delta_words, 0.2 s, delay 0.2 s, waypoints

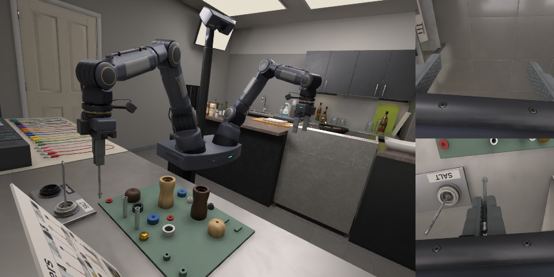R -272 226 525, 0 100 0, 74 0 -67, 5. L 462 152 964, 0 100 0, 71 0 71, 110. Base. Camera 1291, 3 25 97, 99 -11 0

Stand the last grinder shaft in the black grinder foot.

R left 90 up 10 away 50 cw 3 close 5 L right 0 tipaway 0 B500500501
